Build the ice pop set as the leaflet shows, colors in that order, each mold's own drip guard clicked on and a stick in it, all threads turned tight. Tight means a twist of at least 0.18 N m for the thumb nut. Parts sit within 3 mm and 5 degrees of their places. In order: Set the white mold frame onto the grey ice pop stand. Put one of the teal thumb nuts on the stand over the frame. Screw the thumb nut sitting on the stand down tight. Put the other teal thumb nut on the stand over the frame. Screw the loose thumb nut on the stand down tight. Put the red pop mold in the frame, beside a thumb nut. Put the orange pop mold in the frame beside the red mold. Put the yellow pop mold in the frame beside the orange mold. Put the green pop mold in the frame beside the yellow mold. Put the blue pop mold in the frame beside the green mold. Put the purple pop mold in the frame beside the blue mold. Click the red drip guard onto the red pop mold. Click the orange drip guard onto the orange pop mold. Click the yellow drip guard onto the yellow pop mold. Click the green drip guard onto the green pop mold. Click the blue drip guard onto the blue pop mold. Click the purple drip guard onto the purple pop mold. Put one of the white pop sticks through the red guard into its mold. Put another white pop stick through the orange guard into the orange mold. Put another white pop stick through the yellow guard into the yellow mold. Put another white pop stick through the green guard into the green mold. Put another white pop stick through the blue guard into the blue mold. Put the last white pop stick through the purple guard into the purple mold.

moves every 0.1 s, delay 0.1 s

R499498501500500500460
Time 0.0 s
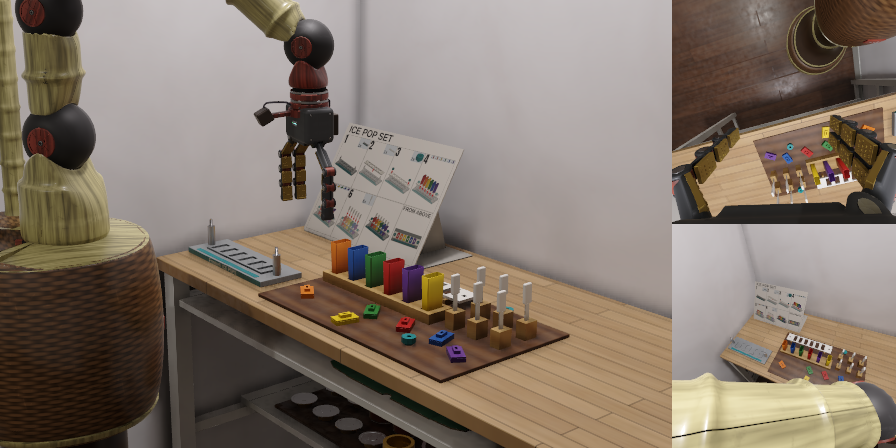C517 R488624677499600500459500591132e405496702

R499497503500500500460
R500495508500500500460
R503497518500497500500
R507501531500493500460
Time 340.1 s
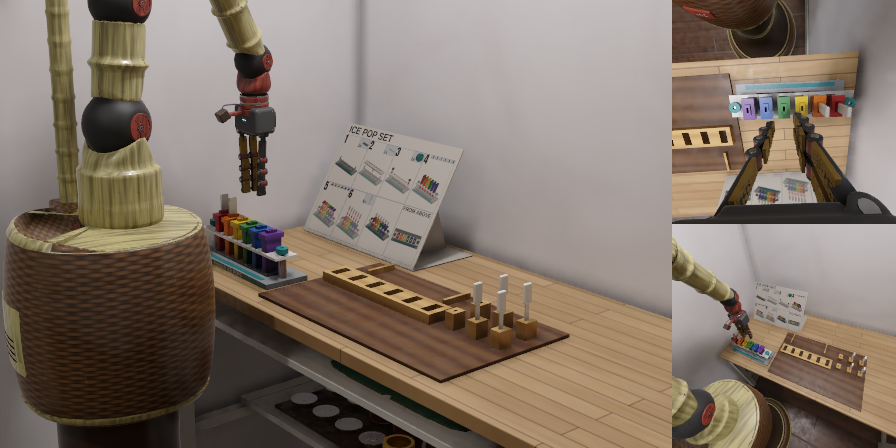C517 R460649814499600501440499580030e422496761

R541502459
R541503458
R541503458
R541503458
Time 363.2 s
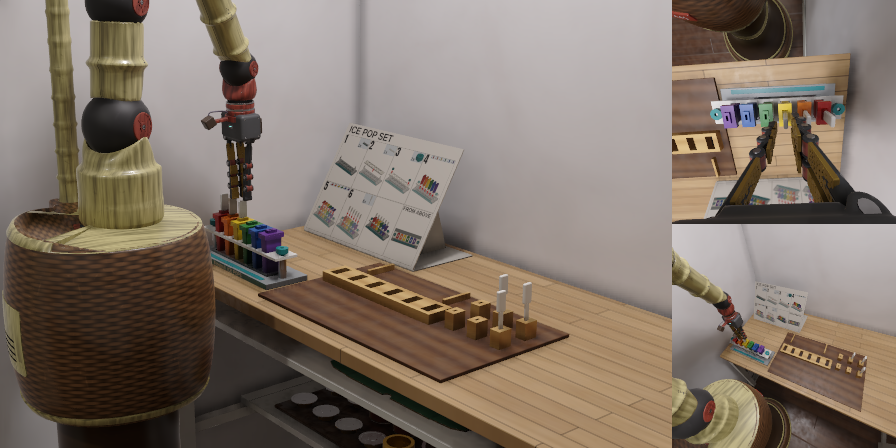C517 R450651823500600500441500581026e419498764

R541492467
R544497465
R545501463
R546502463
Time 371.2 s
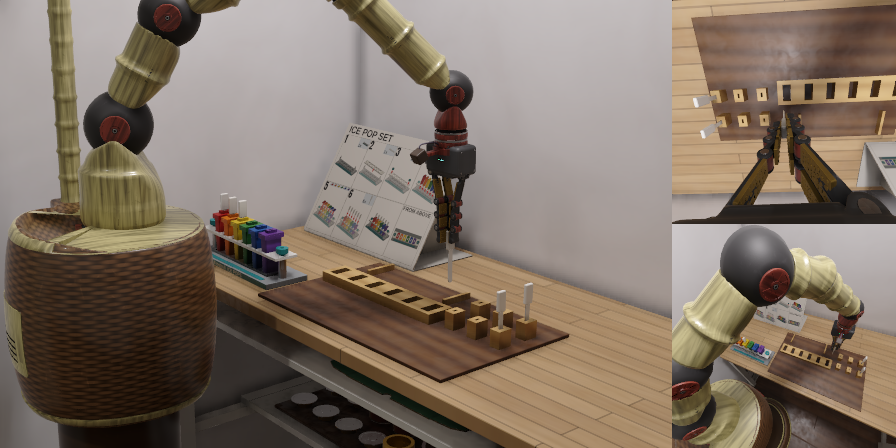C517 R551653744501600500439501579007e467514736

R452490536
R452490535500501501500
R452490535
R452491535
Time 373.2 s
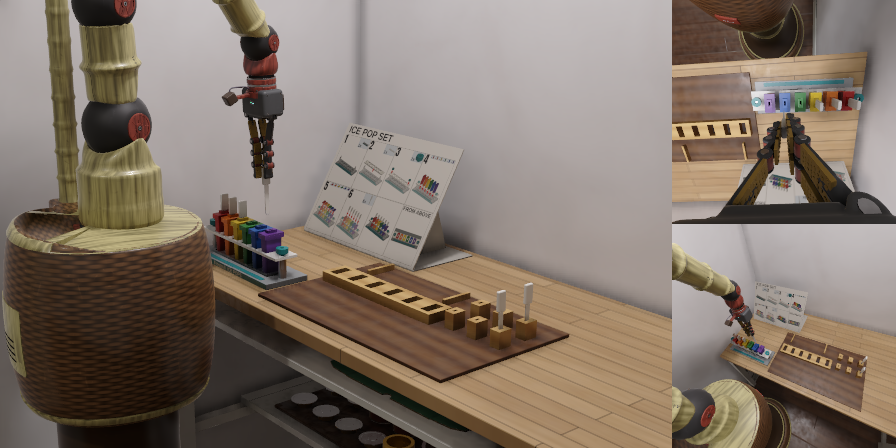C517 R458638813502600499440502580007e414494753

R485502511
R492503506
hold
R499500500
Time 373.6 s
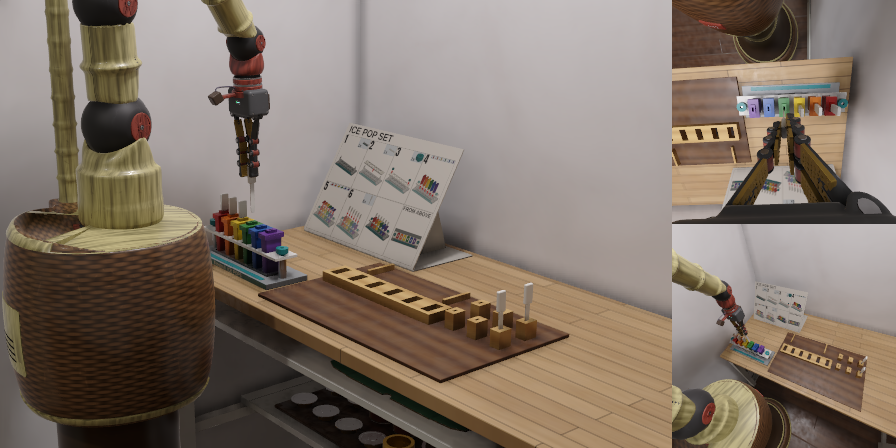C517 R453639817501600499440501580007e414495755

R499499499
hold
Re503496505
hold
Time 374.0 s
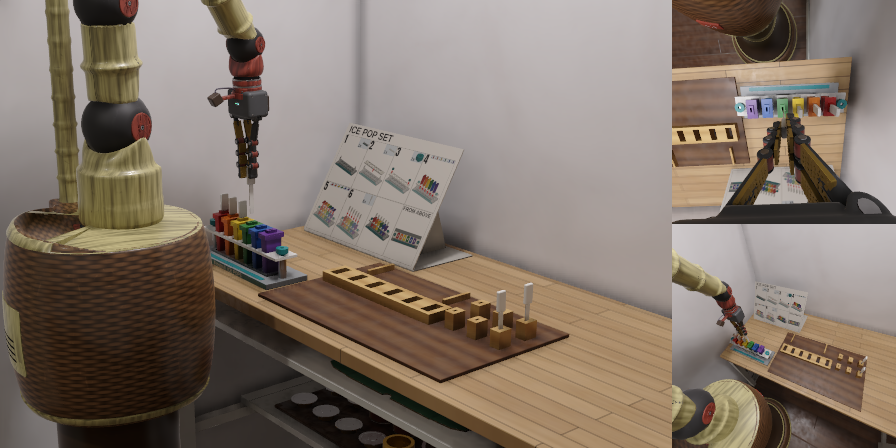C517 R453640818501600499440501580007e414495755

hold
hold
hold
R500498498
R500498497
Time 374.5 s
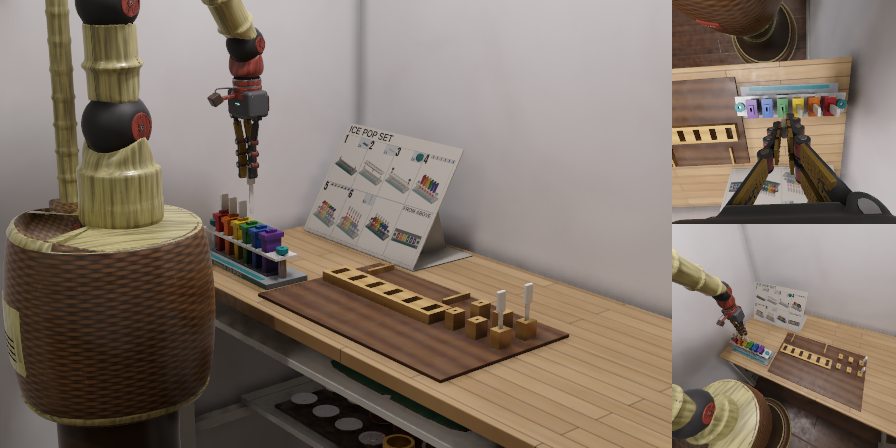C517 R453640818501600499440501580007e414494755

R501498497
R500499497
hold
hold
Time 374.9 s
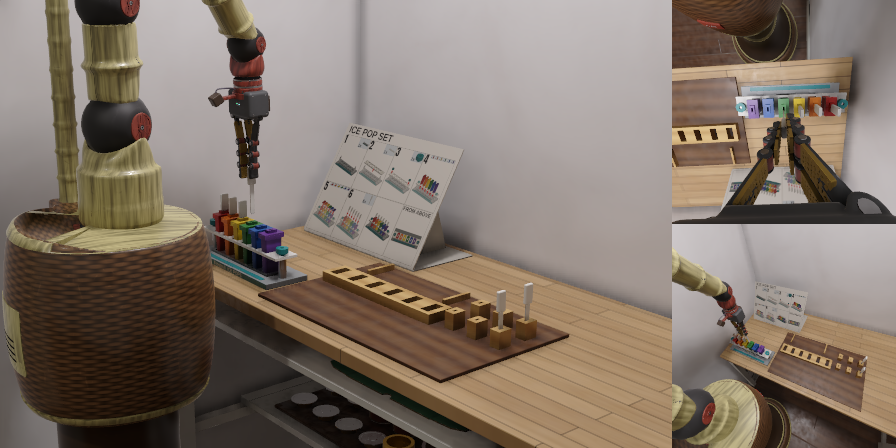C517 R453640817501600499440501580007e414494755

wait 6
R499503498
R498507497
R498508497
R499505498
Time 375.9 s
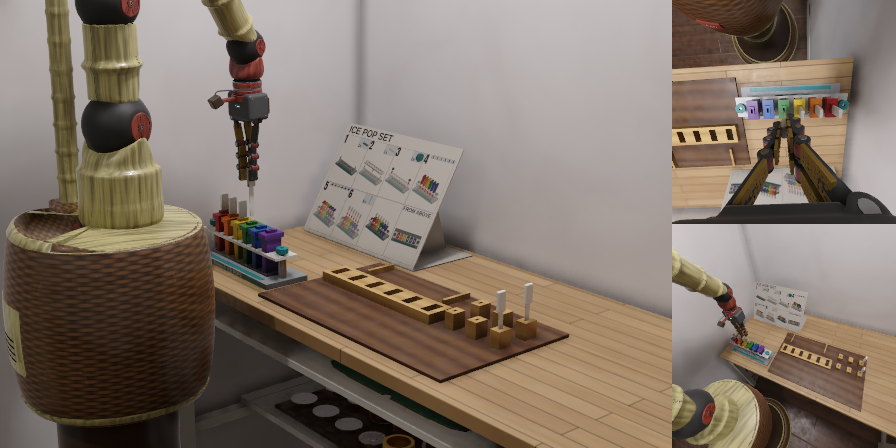C517 R453642817501600499440501580007e415495756

R499505498
R499506498
R499504498
hold
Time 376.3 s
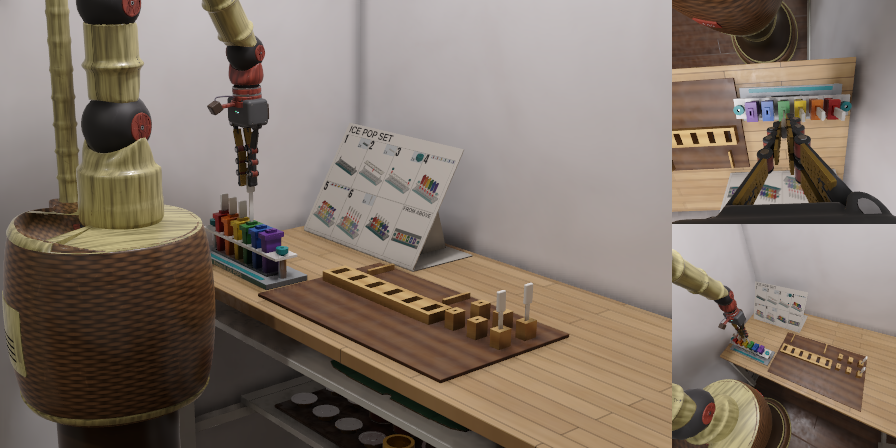C517 R452645816501600499440501580007e416496758

hold
R500503499
R500510499
R500520499500501500500
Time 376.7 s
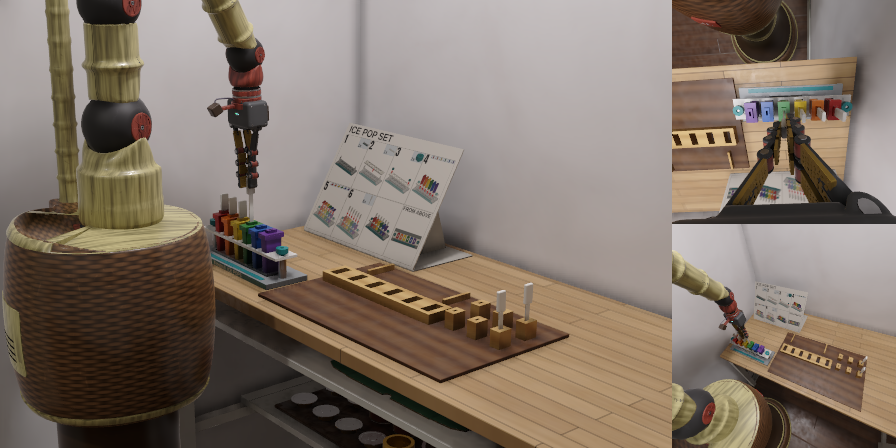C517 R453646816501600499440501580007e417497759

R500525499
R500527498
R500523498501500500500
R500516498
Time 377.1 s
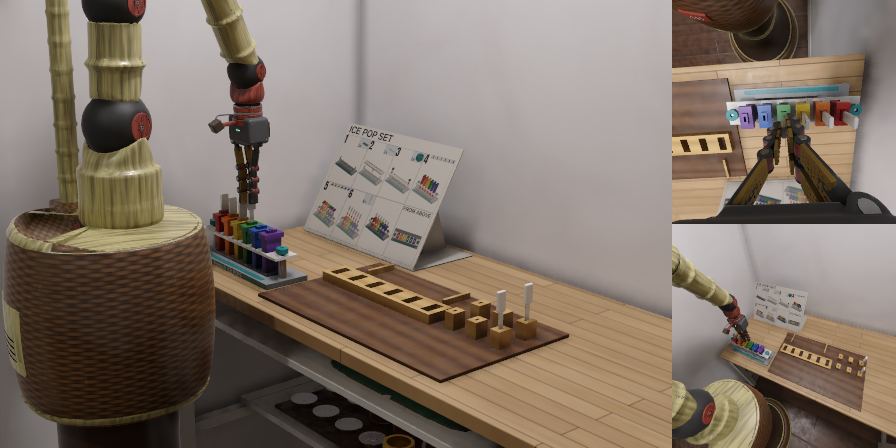C517 R453657817501600499441501581007e421501766

R499509498501500500500
R499503499
R499500498
hold
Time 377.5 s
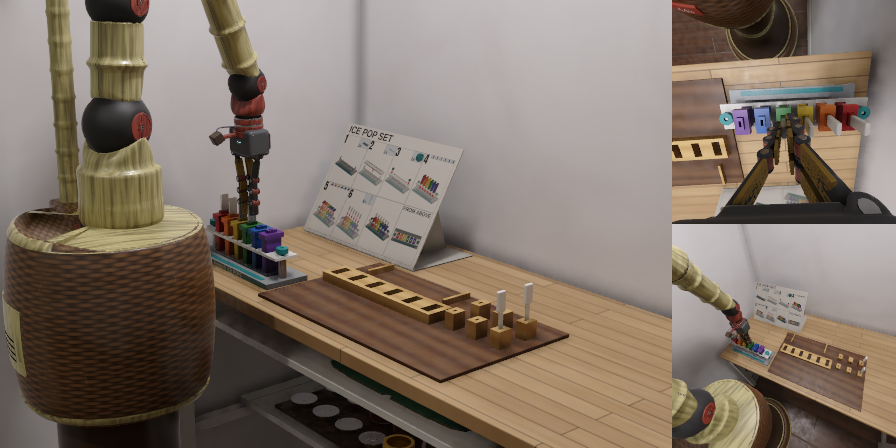C517 R453661816501600500441501581007e423503768

hold
R500498499500500500515
hold
hold
hold
